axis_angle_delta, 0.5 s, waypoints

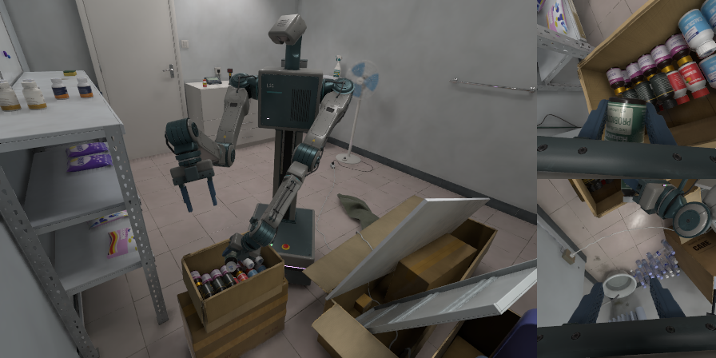R 786 -178 936, 27 30 -91, -40 90 18, 60. L 670 -138 626, -17 -60 -78, -18 80 -57, 46. Camera 1361 95 1354, -87 -13 -47, -16 99 3

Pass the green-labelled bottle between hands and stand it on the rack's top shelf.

right position: 0.0 0.0 0.1
left position: 8.1 0.2 11.3; rotation: -0.33 -0.82 -0.47 35.3; gripper: 3.6
